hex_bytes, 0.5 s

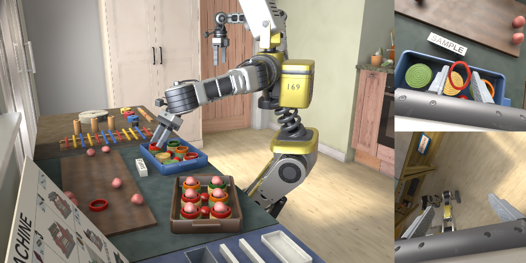R 112 191 1762, 0 100 0, 38 0 92, 110. L -159 423 1208, -51 82 -28, -49 0 87, 45. Base. Camera 502, -1 30 95, 100 2 0

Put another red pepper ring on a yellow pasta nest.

8008008008008008000006997A08AB8067F57D9978800800800
